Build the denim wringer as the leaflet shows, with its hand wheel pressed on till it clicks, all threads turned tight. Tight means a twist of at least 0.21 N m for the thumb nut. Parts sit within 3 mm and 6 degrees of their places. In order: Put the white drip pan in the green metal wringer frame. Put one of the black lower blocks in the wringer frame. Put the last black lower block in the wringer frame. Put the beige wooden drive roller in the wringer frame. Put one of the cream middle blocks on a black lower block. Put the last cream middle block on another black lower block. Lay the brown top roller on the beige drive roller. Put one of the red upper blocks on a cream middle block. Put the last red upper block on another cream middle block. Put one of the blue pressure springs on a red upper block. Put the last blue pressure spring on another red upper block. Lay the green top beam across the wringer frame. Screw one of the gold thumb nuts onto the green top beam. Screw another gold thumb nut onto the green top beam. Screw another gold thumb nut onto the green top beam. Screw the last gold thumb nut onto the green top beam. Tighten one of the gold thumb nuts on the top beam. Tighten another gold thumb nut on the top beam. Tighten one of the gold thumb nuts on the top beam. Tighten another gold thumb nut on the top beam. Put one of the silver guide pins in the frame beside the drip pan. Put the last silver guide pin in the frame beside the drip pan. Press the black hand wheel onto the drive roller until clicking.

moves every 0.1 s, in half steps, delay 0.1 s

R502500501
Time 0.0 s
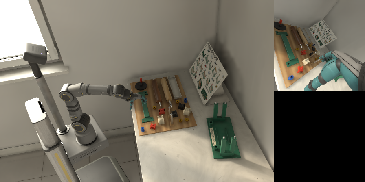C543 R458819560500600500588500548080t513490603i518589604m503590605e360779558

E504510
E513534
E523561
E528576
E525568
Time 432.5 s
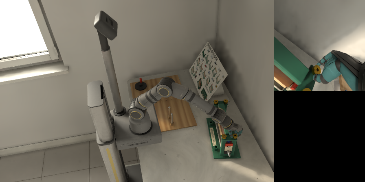C543 R594839502500600501600500492014t507521604i513557606m505538552e503760529

R500476500t504489500i500511499m500499505
R500466502t505491500m500498506
R495462520500494500500t504495501i500505500m500499506
R489462542500486500500i499501500m500500505
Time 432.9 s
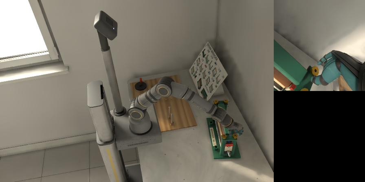C543 R594836502500600501600500492026t510512604i513566605m505537556e502759530

R482464580500476500500t501501500
R479466612500466500500m500500503
R476472641500460500500
R476476653500456502500
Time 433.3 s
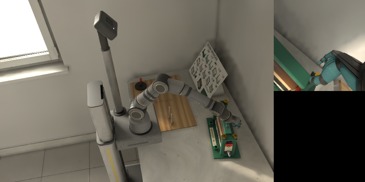C543 R592830512501600501600499502027t512512604i512567605m505536561e497755533

R476482661500454502500
R476488663500452502500
R476496663500450500500
R476504661500448500500
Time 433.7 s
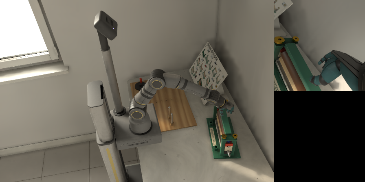C543 R589827537500600500596500527027t512512604i512567605m505536562e492751538

R474516653500448500500
R474528639500448500500
R477538609500454500500
R482542574500462500500
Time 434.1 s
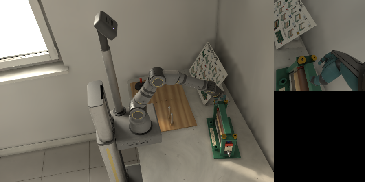C543 R585829562500600500585500553027t512512604i512567605m505536562e492751541

R489530540
R494518516502488500500
hold
hold
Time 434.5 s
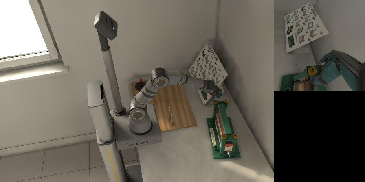C543 R582834572500600500575500566027t512512604i512567605m505536562e495753541

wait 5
R502500498
hold
hold
R500498498
hold
hold
R500508498t500505500i500495500
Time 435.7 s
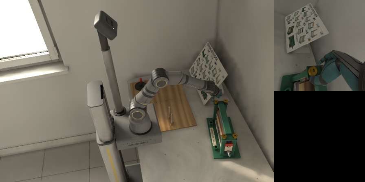C543 R582834572500600500574500567027t512512604i512567605m505536562e495753541

R502518498
R502526500i500495500
R502528500t500504500i500495500
R500520500i500495500
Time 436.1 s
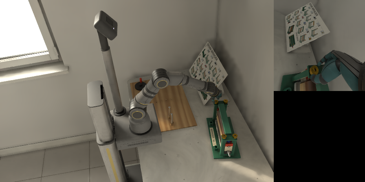C543 R582837572500600500574500567020t513517604i512562605m505536562e496754541

Rt500503500i500495500
Rt500503500i500495500
Rt500503500i500495500
R500500498t500504500i501500500
hold
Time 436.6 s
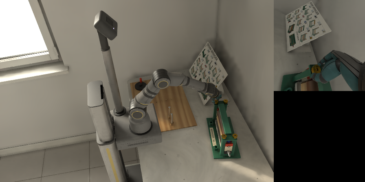C543 R582839572500600500574500567013t513521604i513558606m506536562e497754541

Rt501507499i502490498
Rt502522492i504473489m500500498
Rt504536482i507461478m500500497
R500500498500502500500t505539478i508459474
R500498498500512500500m500500497
R500498500500520500500m500500497
R500498500500520500500
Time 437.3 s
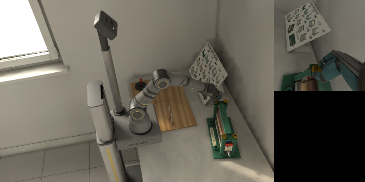C543 R582839572500600500575500566009t513524604i513556605m506536559e497754541

Rm500500497
hold
hold
Rm500500498
